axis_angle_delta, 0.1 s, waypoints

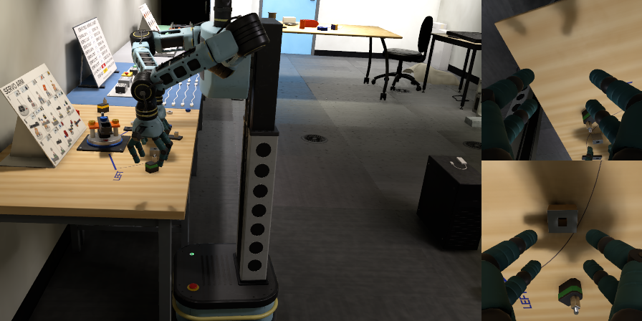R 290 92 64, 1 9 -100, -99 11 0, 47, tips 19 -32 131, 19 32 131, -19 32 131, -19 -31 131. L 280 438 136, -6 -17 -98, 94 -34 0, 54, tips 19 35 131, 19 -35 131, -19 -35 131, -19 35 131. Base. Camera 201 1788 674, -12 -92 -37, -99 11 6

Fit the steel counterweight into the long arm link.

right position: 0.0 0.0 -0.9; rotation: 0.15 0.29 -0.94 0.1; gripper: 4.8; thumb: 0.0 -0.1 -0.1; index: 0.0 0.0 0.0; middle: 0.0 0.0 0.0; ring: 0.0 0.0 0.0
left position: 0.0 0.1 0.0; rotation: 0.54 -0.43 -0.72 0.2; gripper: 5.4; thumb: 0.0 -0.1 0.0; index: 0.0 0.0 0.0; middle: 0.0 0.0 0.0; ring: 0.0 0.0 0.0
base: 0.0 0.0 0.0
